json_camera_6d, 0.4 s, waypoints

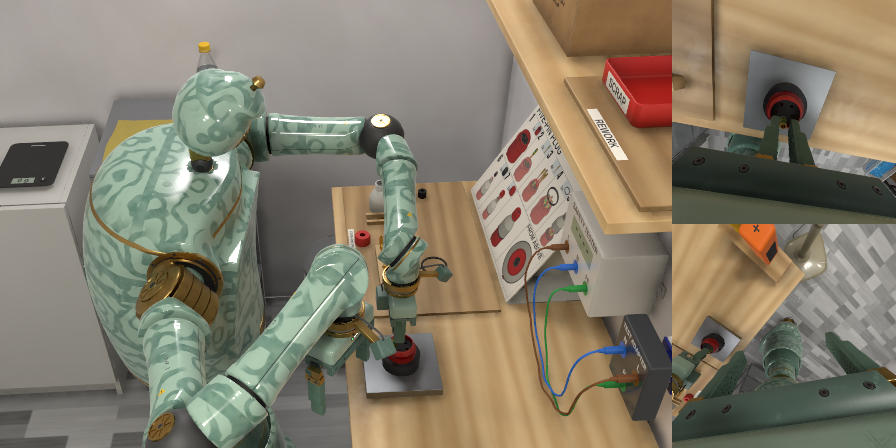R 8 231 1157, 2 78 63, -55 53 -64, 110. L 122 211 1507, 1 78 62, 5 62 -78, 14. Base. Camera 1216, -2 -78 -63
{"right": {"position": [0.008, 0.231, 1.157], "rotation": [0.835, 0.333, -0.438, -0.549, 0.533, -0.644], "gripper": 0.110}, "left": {"position": [0.122, 0.211, 1.507], "rotation": [0.999, -0.043, 0.031, 0.051, 0.622, -0.781], "gripper": 0.014}, "base": [0.000, 0.000, 0.000]}

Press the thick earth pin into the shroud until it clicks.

{"right": {"position": [0.008, 0.230, 1.157], "rotation": [0.835, 0.332, -0.438, -0.549, 0.533, -0.644], "gripper": 0.110}, "left": {"position": [0.119, 0.211, 1.521], "rotation": [0.998, -0.049, 0.037, 0.059, 0.619, -0.783], "gripper": 0.014}, "base": [0.000, 0.000, 0.000]}
